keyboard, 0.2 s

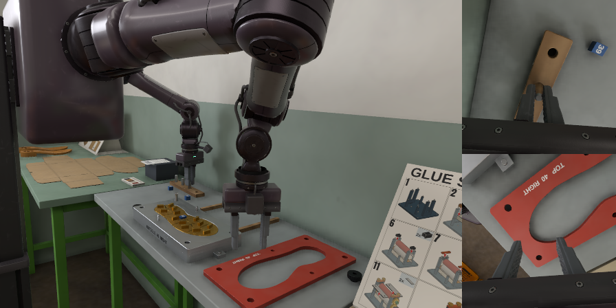R 47 305 636, 0 100 0, 99 0 13, 48. L -151 359 1263, 0 100 0, -61 0 -79, 11. Base. Camera 399, 1 19 98, 100 -3 0

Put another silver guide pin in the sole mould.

L> a1 r12 s3 x11
